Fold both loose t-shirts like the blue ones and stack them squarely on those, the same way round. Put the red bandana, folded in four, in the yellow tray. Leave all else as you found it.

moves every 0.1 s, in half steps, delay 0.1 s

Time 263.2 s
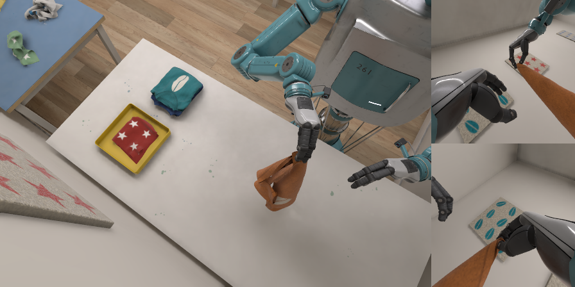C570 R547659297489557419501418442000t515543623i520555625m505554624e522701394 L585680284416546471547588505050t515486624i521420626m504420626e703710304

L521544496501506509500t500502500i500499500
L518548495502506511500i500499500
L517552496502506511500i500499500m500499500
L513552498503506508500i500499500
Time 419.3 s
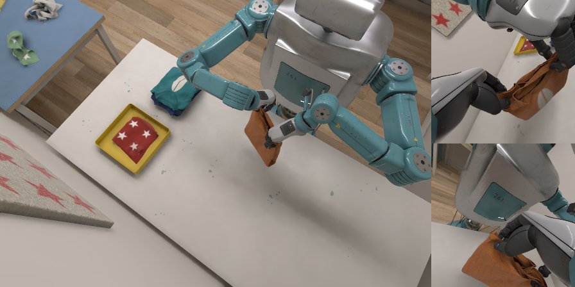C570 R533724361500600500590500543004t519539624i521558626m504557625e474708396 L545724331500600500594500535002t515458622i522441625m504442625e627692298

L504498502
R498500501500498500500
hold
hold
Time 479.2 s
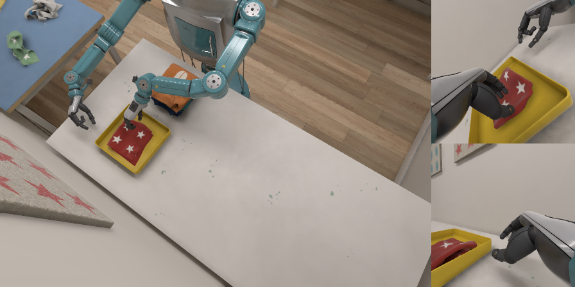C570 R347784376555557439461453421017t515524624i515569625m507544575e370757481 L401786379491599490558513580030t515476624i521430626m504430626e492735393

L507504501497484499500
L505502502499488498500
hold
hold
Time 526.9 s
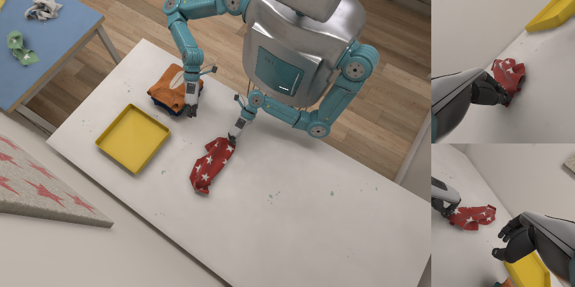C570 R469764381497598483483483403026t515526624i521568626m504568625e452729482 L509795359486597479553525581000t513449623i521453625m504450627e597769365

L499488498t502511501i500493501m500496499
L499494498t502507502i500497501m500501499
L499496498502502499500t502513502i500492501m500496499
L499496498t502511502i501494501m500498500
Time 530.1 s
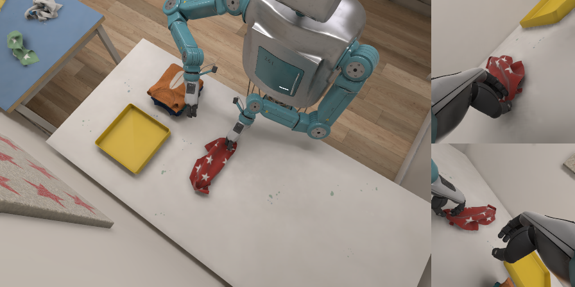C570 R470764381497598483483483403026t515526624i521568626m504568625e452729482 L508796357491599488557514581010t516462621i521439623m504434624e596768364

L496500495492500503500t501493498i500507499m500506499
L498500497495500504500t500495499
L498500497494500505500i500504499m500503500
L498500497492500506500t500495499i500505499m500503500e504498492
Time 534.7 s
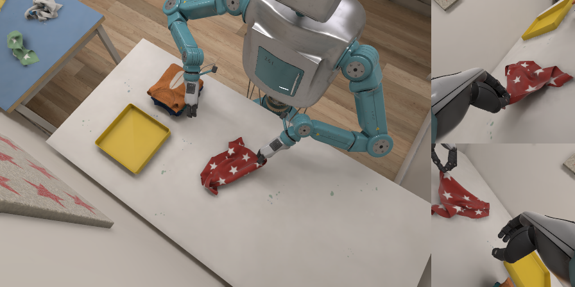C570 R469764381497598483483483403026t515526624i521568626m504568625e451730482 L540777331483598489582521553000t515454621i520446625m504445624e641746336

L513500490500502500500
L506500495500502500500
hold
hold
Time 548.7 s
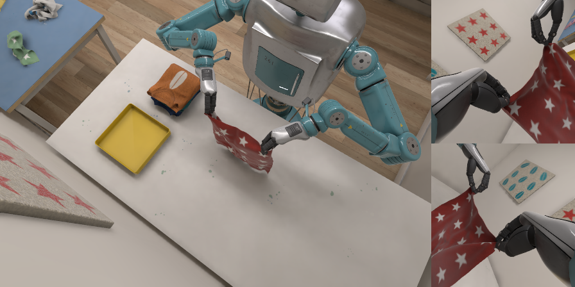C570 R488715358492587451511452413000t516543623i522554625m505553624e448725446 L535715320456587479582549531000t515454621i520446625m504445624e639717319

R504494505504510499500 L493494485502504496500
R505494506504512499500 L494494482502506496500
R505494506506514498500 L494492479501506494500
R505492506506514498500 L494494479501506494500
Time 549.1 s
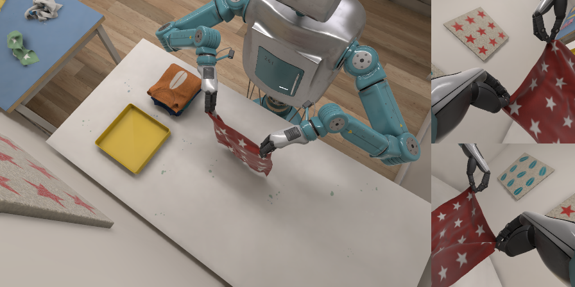C570 R489714359490589455503455411000t516543623i522554625m505553624e448723441 L533714317458589481584546528000t515454621i520446625m504445624e637716318

R505492506506514498500 L493492478502506493500
R505492506506514498500 L493492478504506495500
R503492508506516498500 L493492478502506496500
R503492508503514498500 L494492479501506494500
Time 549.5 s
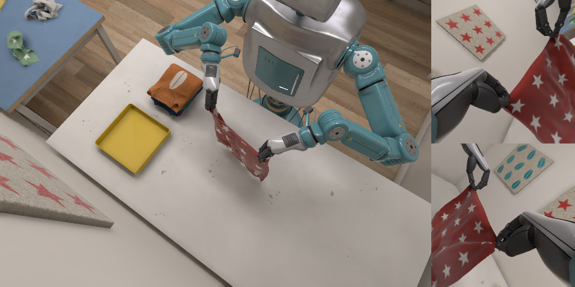C570 R490712360487591460493459409000t516543623i522554625m505553624e449720435 L532712312461591484587542525000t515454621i520446625m504446624e635714317

R503492508503512498500 L497492482501506494500
R502494506504510499500 L496494485500504497500
R502496503504510499500m500496498 L496496485500504497500
R502496503504508499500e497480490 L497496487
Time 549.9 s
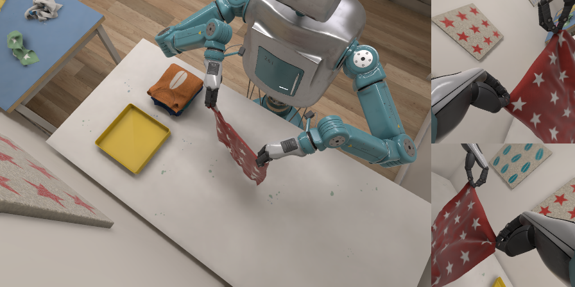C570 R491711362485592464485461409000t516543623i522554625m505553624e450718431 L531711309463592486590539521000t515454621i520446625m504446624e632713316

R502496503504506499500e494474495 L497496490500502497500
L498498491
R500500503502504499500t502515494e494484505
Re494486505
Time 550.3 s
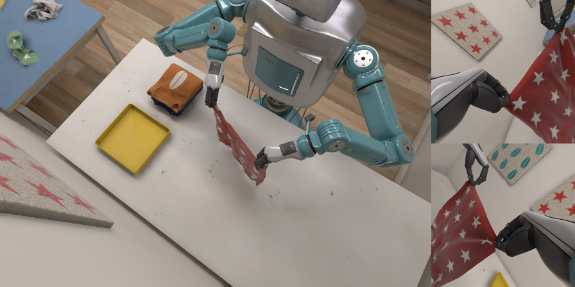C570 R491710362484593466481463409000t515543623i522554625m505553624e449714431 L530710307464593488590538520000t516454621i520446625m504446624e631713316

hold
L500500497
L500498497500500500500
R498498501
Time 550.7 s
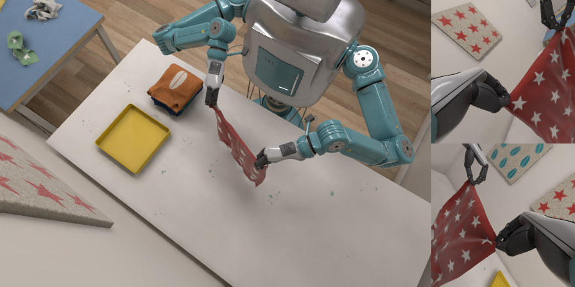C570 R491711362484593466480464409000t515543623i522554625m505554624e449713431 L530710307464593488590538520000t516454621i520446625m504446624e631713315

hold
hold
hold
hold
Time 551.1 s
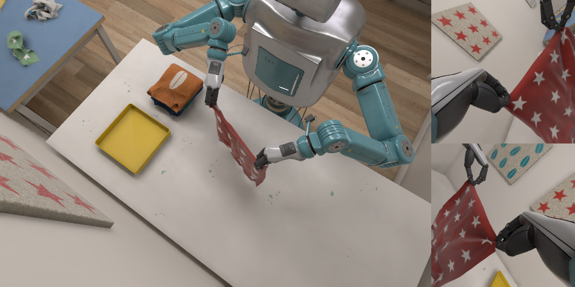C570 R491710363484593466480464409000t515543623i522554625m505554624e449713431 L530710307464593488591538520000t516454621i520446625m504446624e631713315

hold
R492506496500502500500 L494506492
R484512489500504500500 L486514488500498500500
R474522482500506500500 L474522482500496500500
R467528477500508500500 L467526477
R461534472500510500500 L462534474500496500500
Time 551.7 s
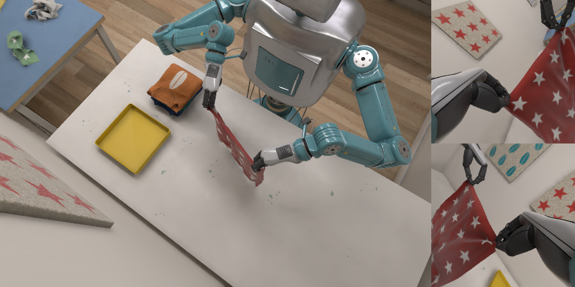C570 R488713360483593467477464410000t515543623i522554625m505554624e448716433 L526713305464593488590538521000t516454621i520446625m504446624e627715315

R458538469499512498500 L458538472500494500500e469512499
R457542470 L458540472
R458542472500504500500 L460542470
R456544473 L460546470
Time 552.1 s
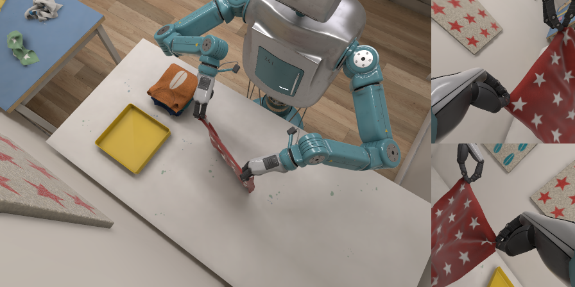C570 R479721353482593468471464411000t515543623i522554625m505554624e449720437 L518721299465593487590537523000t516454621i520446625m504446624e620718315

R458546472 L460544470
R459546473 L461546472
R461546475 L461546472
R459546473 L464546472
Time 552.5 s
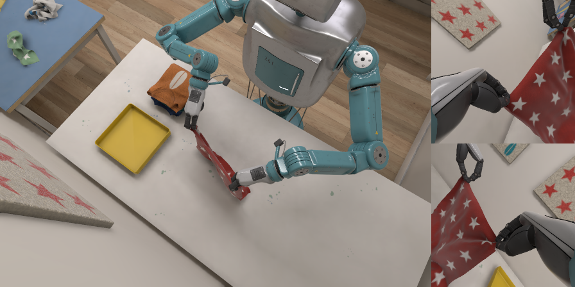C570 R471731347482593468471464411000t515543623i522554625m505553624e449725440 L509731293465593487590537523000t516454621i520446625m504446624e613722316

R459550473 L464546472
R459550476 L464548472
R459548476 L462548474
R461548475e503512508 L463548475
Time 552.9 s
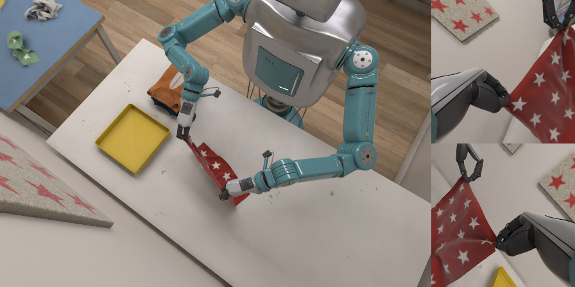C570 R463741342482593468471464411000t515543623i522554625m505553624e450729442 L501741287465593487590537523000t516454621i520446625m504446624e605725317

R462550476e504510505 L465548474
R462550476 L465548474
R462550476 L466548476
R466546478 L469544476
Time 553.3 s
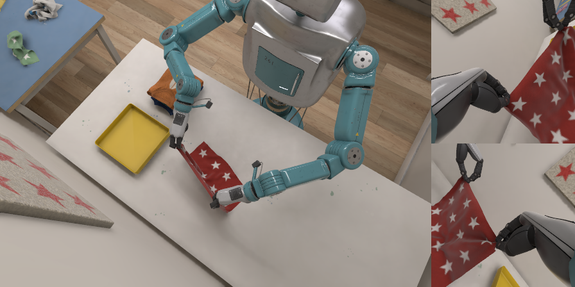C570 R455751336482593468471464411000t515543623i522554625m505553624e451731442 L493751282465593487590537523000t516454621i520446625m504446624e597727320

R471542482 L473540481
R475536484 L478534484
R479530489 L482528486
R484522492 L486520488
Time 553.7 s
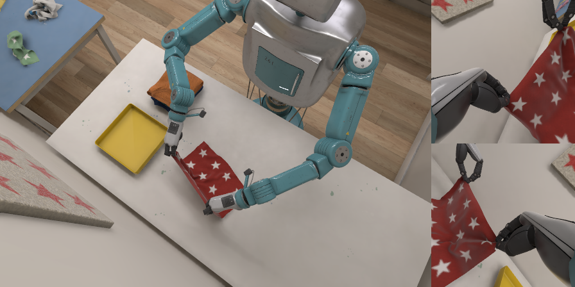C570 R450759332482593468471464411000t515543623i522554625m505553624e453733441 L488759278465593487590537523000t516454621i520446625m504446624e589728322

R488516494 L491514492
R493510498 L495506496
R497504500
hold
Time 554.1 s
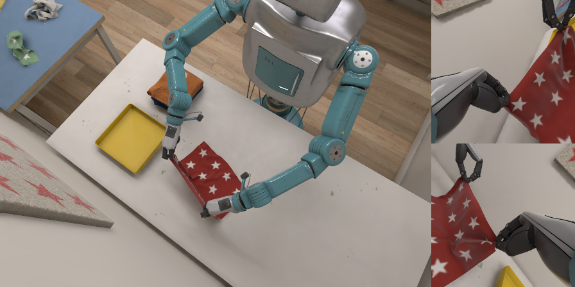C570 R448762331482593468471464411000t515543623i522554625m505553624e453734440 L486762277465593487590538523000t516454621i520446625m504446624e587728323

L502500499
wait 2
R502502503 L505502504
R508504507500502500500 L513502507
R516504511 L521506511500498500500
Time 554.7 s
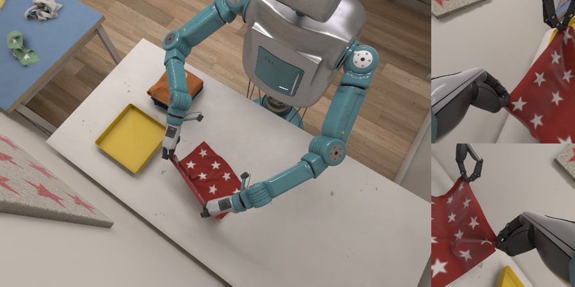C570 R448762332482593468471464412000t515543623i522554625m505553624e453734441 L487762277465593487590538523000t516454621i520446625m504446624e589729323

R520506513 L527508515500496500500
R523510517500502500500 L533510520500496500500
R527514519499504498500 L538514526502496499500
R531516521 L541516527502496499500e553516497
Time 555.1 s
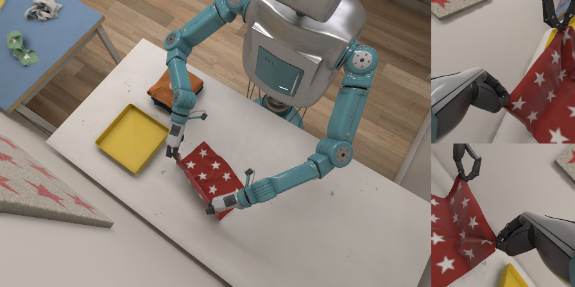C570 R453764335481593468470463412000t515543623i522554625m505553624e454737443 L492763281465593486589538525000t516454621i520446625m504446624e598733322

R533516523 L541516527500496500500
R533520523 L538520526500496500500
R531524524500498500500e502510519 L538522526
R530524522 L538524526500498500500
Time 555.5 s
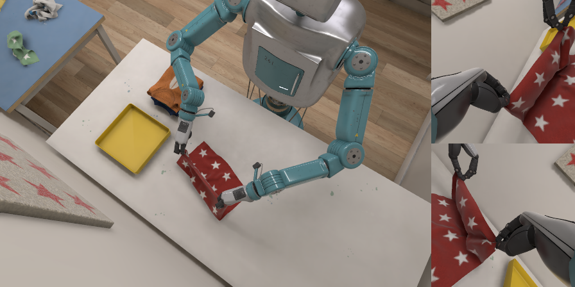C570 R460767339482593467469463413000t515543623i522554625m505553624e456740447 L501767287465593485588538528000t516454621i520446625m504446624e608737323

R530524522500498500500 L537526525
R530526522502498499500 L534528524502498499500
R527530522 L531530524
R523534520503498500500 L530532522500498497500
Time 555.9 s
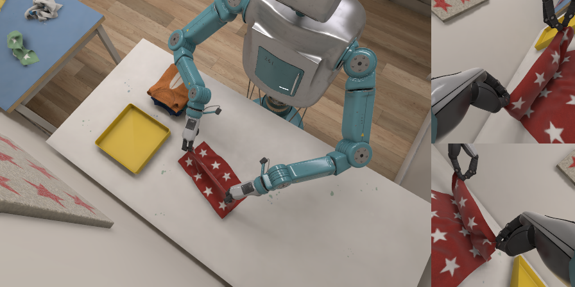C570 R466773344482593467470463412000t515543623i522554625m505553624e457744451 L508773292466593485588537529000t516454621i520446625m504446624e616741325

R523534520504498499500 L527534519500498497500
R522536519 L525536519502498496500
R518536517503500498500 L522538519502498496500
R517534515503498498500 L519536515
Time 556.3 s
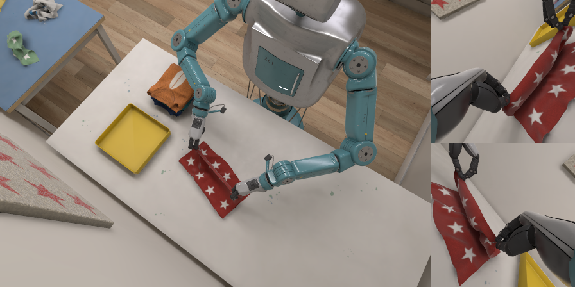C570 R471780348483594469471465411000t515543623i522554625m505553624e460747454 L513780297468594485588535531000t516454621i520446625m504446624e621745328

R514532512503498498500 L517534512502500496500
R512530509504500499500 L515530509502500496500
R509526508 L512526509502500496500
R508520507502500499500 L509522505
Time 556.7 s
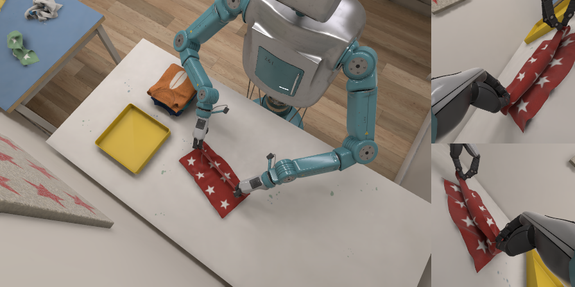C570 R474787350485595471471468410000t515543623i522554625m505553624e462749455 L517787299470594486589533531000t516454621i520446625m504446624e623746330

R506518505503500498500 L508518504500500497500
R504514505 L505514504
R502510503 L503510500500498497500
L502506499
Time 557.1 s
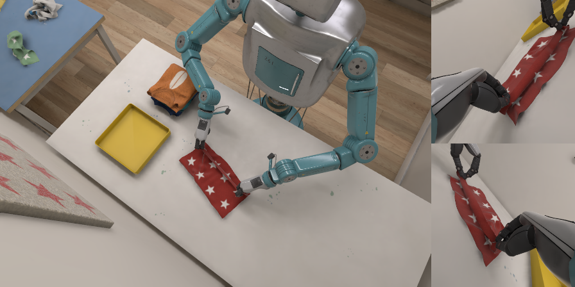C570 R475790352486595473471470409000t515543623i522554625m505553624e462750456 L518790300471595486590531531000t516454621i520446625m504446624e623747331

L502502499
hold
hold
R500504503503502498500 L502504503503500498500
R502508506506504495500 L505510506505498494500
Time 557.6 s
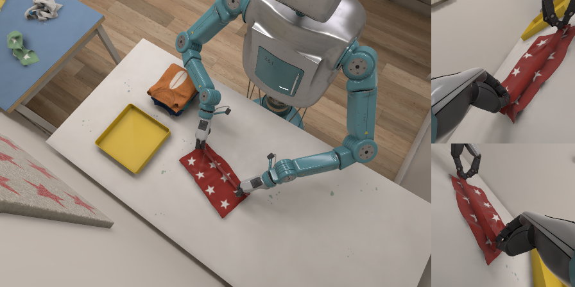C570 R476791352486595473471470409000t515543623i522554625m505553624e463751456 L518791301472595487590531532000t516454621i520446625m504446624e623747331

R505512509507506492500 L505512506505498491500
R505512509507506492500e498498497 L506512508505498491500
R505512509507506492500 L506512508505498494500
R505510509508506494500 L503512508505498494500
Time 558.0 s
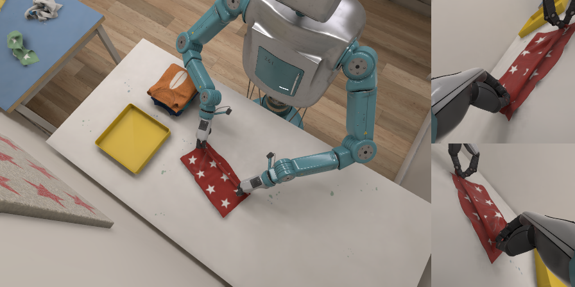C570 R477793354490597478466476409000t515543623i522554625m505553624e463751455 L519793302478597490591524534000t516454621i520446625m504446624e622748331

R503510508506504495500 L504508505505498494500
R502508506505502496500i498488495 L502504503504498495500
R501506504505502496500t502509497i498492497m500498499 L504502502502498493500t501495498i500507497m500502499
R501504504508502497500t501500500i499499499m500501500 L504502502502500493500t500504501i500500499m500498500
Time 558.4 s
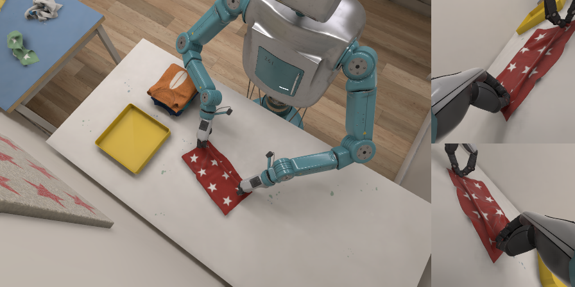C570 R478795355493598482463480409000t515543623i522554625m505554624e463751455 L520795304482598493591519536000t516454621i520446625m504446624e621748331

R499502506510500497500t501490502i499507500m500507501 L503500500504500492500t500513503i500493500m500493501
R501500504510500497500t501492502i499503500m500503501 L506500501503500490500i500495501m500495501
R502498503508500497500t501487501i499509500m500508500 L505498504502500493500t500514502i500490501m500492501
R504500505505500496500t501492501i500504500m500502500 L505498504502500493500t500506501i500494501m500497501
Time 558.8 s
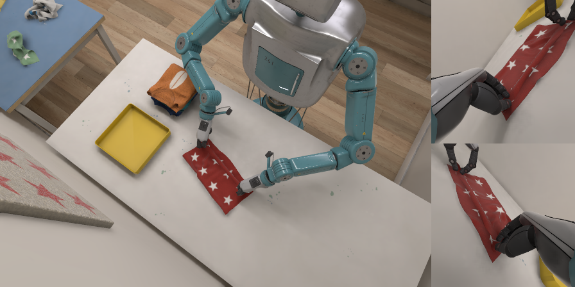C570 R478795356495599488462487408006t515537624i521558625m505559625e462750453 L521795304488599495592513537009t515465624i521441625m504440625e620747330

R502500506505500496500t501487500i500508500m500507500 L504500502t500507500i500491500m500493500
R502500506t500491500i500502500m500502500 L504500502502500496500t500502500i500498500m500498500
R502500506504500499500t500487499i500506500m500507500 L505500504502500496500t500506500i500495500m500494500
R502500506t500492500i500502500m500503500 L505498504502500496500t500502500i500499500m500498500
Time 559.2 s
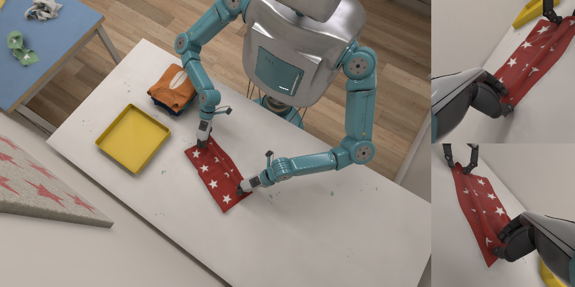C570 R479795358497600491462491408024t516526624i521565625m504564625e462749453 L523795304491600497592509537023t515472624i521433625m504434625e620746329

R502496503502500499500t500489499i500507500m500507500 L504496502t500506500i500494500m500494500
R501490502t499494500 L502490499t500505500i500495500
R500482500t499501500 L499482498i500497500
R500476500t500505501 L500476500
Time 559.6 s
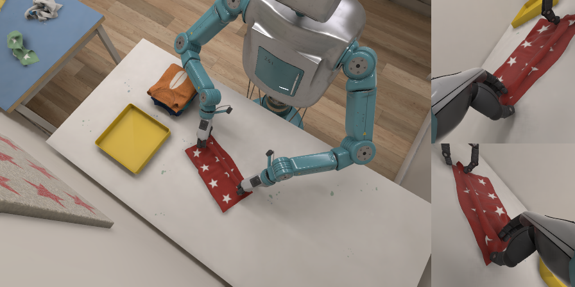C570 R479794358498600492462492408041t515515624i521572625m504571625e461749453 L523794305493600497593508537034t515477624i521427626m504428625e620745329

R499470498 L500470500
R499464498 L500466500
R500464500 L500464500
R500468500t500501500 L500466500
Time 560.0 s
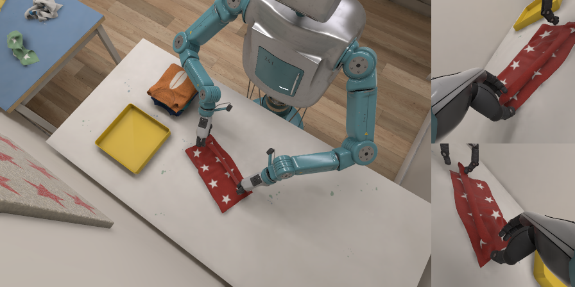C570 R479787358497600492462492408037t515521624i521572625m504572625e460747452 L523787305493600497593508537036t515479624i521427626m504428625e621743327

R500472500 L500472500
R500480500 L500480500e501486492
R500490500
R500496500 L500496500
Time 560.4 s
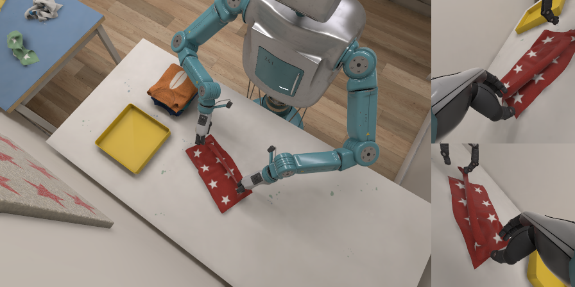C570 R479782358497600492462492408036t515521624i521572625m504572625e459746451 L523782305493600497592508537036t515479624i521428626m504428625e621741326

hold
hold
hold
hold
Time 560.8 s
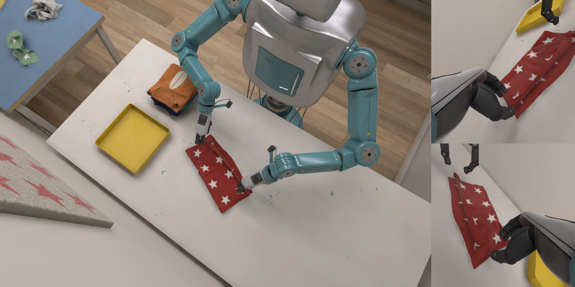C570 R479782358497600492462492408036t515521624i521572625m504572625e459746451 L523782305493600497593508537036t515479624i521428626m504428625e621741326

hold
hold
hold
hold
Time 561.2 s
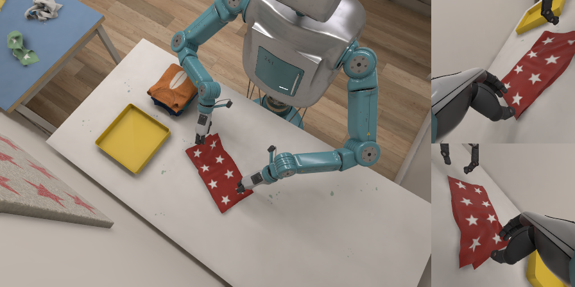C570 R479782358497600492462492408036t515521624i521572625m504572625e459746451 L523782305493600497593508537036t515479624i521428626m504428625e621741326

hold
hold
hold
R499500496500496500500 L495500504500498500500
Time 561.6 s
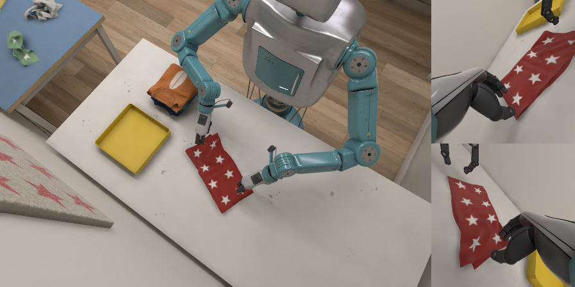C570 R479782358497600492462492408036t515521624i521572625m504572625e459746451 L523782305493600497593508537036t515479624i521428626m504428625e621741326

R498500491500492500500 L493498508500492500500
R496498485500486500500 L490498513500488500500
R495496481500482500500m500501500 L488498517500484500500
R493496475500476500500 L484498522500478500500
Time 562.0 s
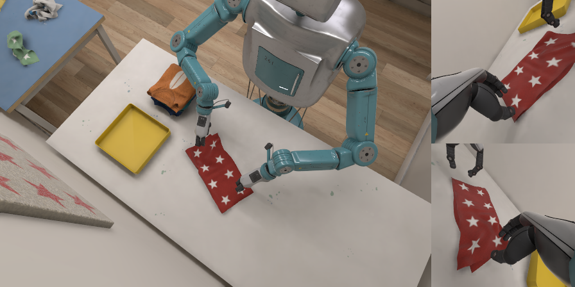C570 R478781355498600492471492405036t515521624i521572625m504572625e458744450 L522781307493600497589508544036t515479624i521428626m504428625e619743327

R495498471500472500500e485478487 L479496526498474501500
R494498469497470500500 L478496527498472501500
R494496469497470500500t500499500i500501500 L479496529500472500500t500501500i500499500m500499500
R494494469499470498500 L479496529500472500500
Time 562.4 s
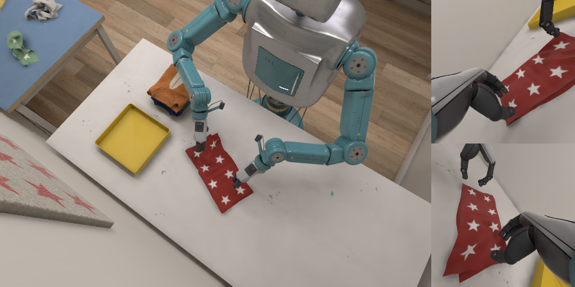C570 R477781349500600491492491401037t515521624i521573625m504573625e455740446 L517780313493600495579508561036t515479624i521427626m504427625e612748330

R493494468500470500500 L479496529498472501500
R493496468500470500500 L479496529497472500500
R494498469499470498500m500501500 L479496529499472498500
R494496469497472500500 L478498527500472500500
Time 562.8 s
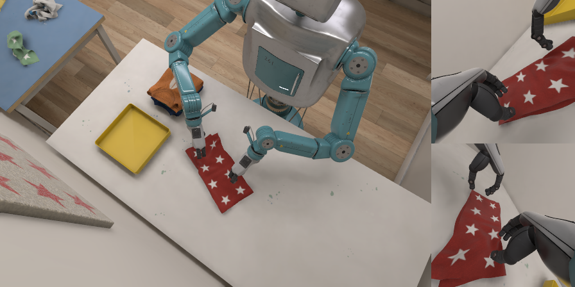C570 R476780342502600491514491401038t515520624i521573625m504573625e454736440 L513780319494600493564509576037t515479624i521427626m504427625e603752335

R493496468498472501500 L478498527500472500500
R494496469500470500500 L479496529500472500500
R494496469500470500500 L479496529498472501500t500501500
R493496468497470500500 L479496529497472500500
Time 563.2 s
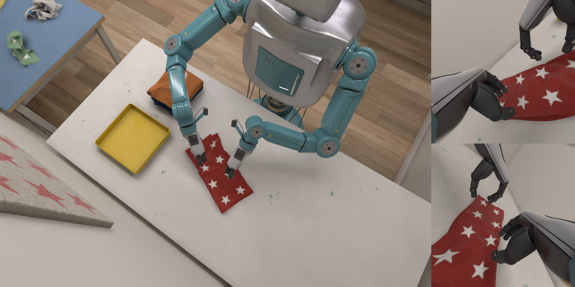C570 R475779336504600492534491407038t515520624i521573625m504574625e455733433 L508779325495600492547510588038t515480624i521427626m504427625e592754341

R493496468497470500500 L479498529499474498500
R494496469500470500500 L478496527500474500500e451496525
R494496469498472501500t500499500i500501500 L479496526500472500500i500499500m500499500e453494524
R495496471498474501500 L483496523500476500500
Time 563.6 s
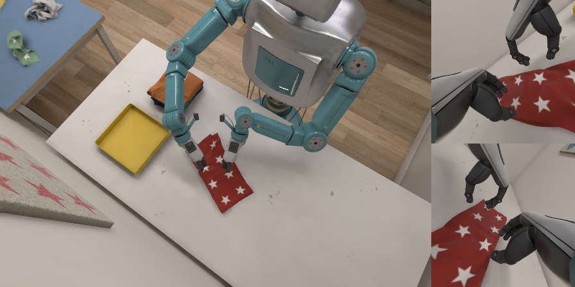C570 R474778329506599492554489416038t515520624i521574625m504574625e460730422 L504778330497600491528510595038t515480624i521426626m504426626e582754346

R496498478498478501500 L485498519500480500500
R497498482500484500500 L488498514500486500500
R496498488500490500500 L493498510500490500500
L496500505
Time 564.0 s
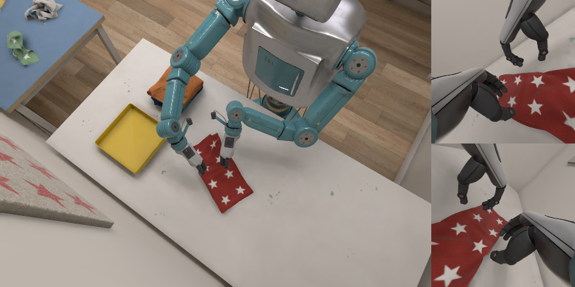C570 R473778325508599492564489424039t515520624i521574625m504574625e464728415 L501778334498600490517510598039t515480624i521426626m504426626e576753350

R502500499
R500500500 L500500500
hold
L500500500
B499494504
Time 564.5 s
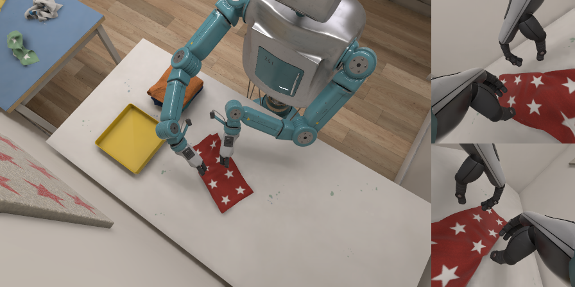C570 R473778325507599492564489424039t515520624i521574625m504574625e465728414 L501778334498600490516510598039t515480624i521426626m504426626e575753351

B496483511
B494471519
B492460526
B491451533
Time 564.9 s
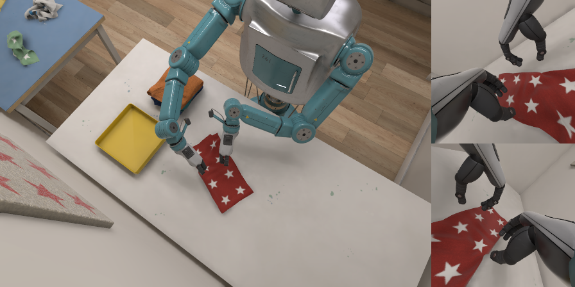C570 R472778327508599492567489427039t515520624i521574625m504574625e458728417 L500778338499600490512510599039t515480624i521426626m504426626e572753360

B489444537
B488440540
B488438542
B489438542
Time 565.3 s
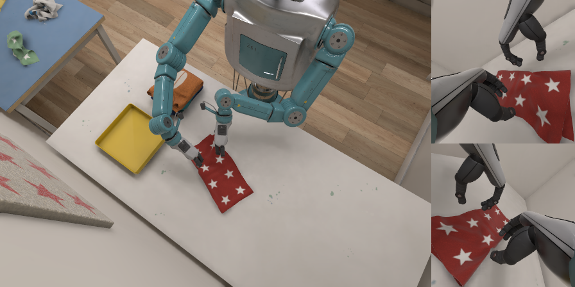C570 R468778335508599493575489435039t515520624i521574625m504574625e443728423 L494778349500600490501510600039t515480624i521426626m504426626e564753379

B489440540
B490444537
B491451533
B492461527
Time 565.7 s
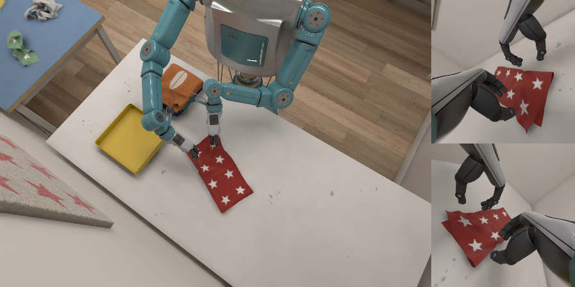C570 R462778342509599494583489445039t515520624i521574625m504574625e428728426 L487778359501600490489510599039t515480624i521426626m504426626e553753397

B494471520
B496482512
hold
hold
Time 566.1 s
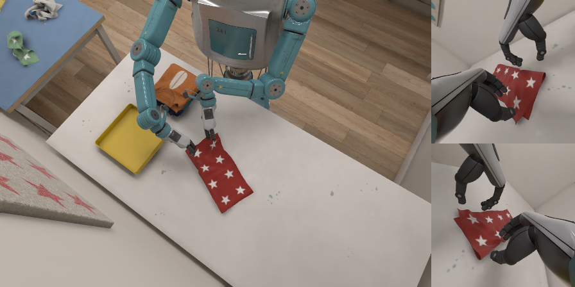C570 R460778345510599495585489449039t515520624i521574625m504574625e423728427 L484778363502600490484510598039t515480624i521426626m504426626e549753403

hold
hold
hold
hold
